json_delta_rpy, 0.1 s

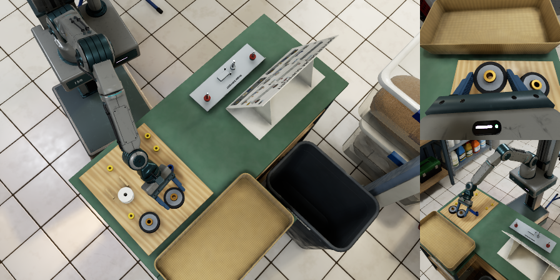R 798 18 84, 66 23 -71, 32 -95 -1, 75. Base. Camera 1082 -72 1486, -27 21 -94, 53 84 4

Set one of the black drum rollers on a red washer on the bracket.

{"arm": {"position": {"x": -12.5, "y": 18.5, "z": 4.2}, "rotation": {"roll": 0.0, "pitch": 0.0, "yaw": 1.9}, "grip": 0.59}}
